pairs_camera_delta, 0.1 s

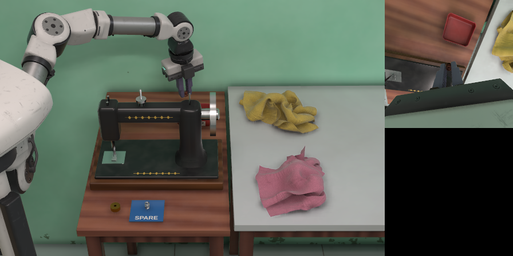R -21 -107 1875, 7 74 67, 89 -35 29, 13. Camera 1212, -2 -80 -60

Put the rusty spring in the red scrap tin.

position x=+10 y=-4 z=+50 rotation rx=+2.0 ry=+0.4 rz=-1.1 grip=-3
